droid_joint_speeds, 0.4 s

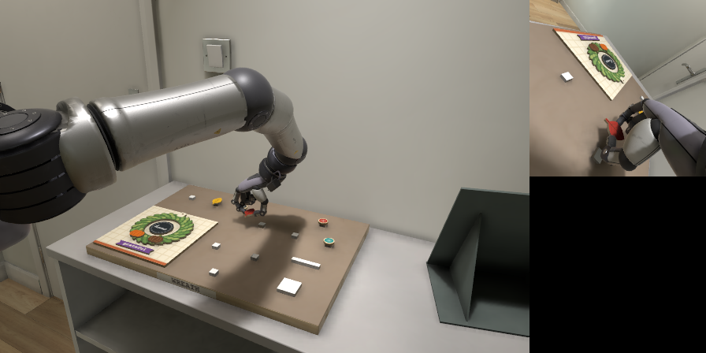R joints 103 27 30 58 0 -57 -106, 565 -156 52, 0 -1 -100, 0 100 -1, 11, tips 14 22 91, 15 54 92, 5 38 54, -8 35 48. Torso joints 776. Base. Camera -170 -552 495, 83 40 -38, 44 -90 0

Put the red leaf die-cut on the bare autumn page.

[0.24, -0.14, 0.03, 0.76, 0.02, 0.64, 0.25, 1.00, 0.000, 0.000, 0.000, 0.000, 0.000, 0.000, 0.000, 0.000, 0.000, 0.000, 0.000, 0.000, 0.000, 0.000, 0.000, 0.000]
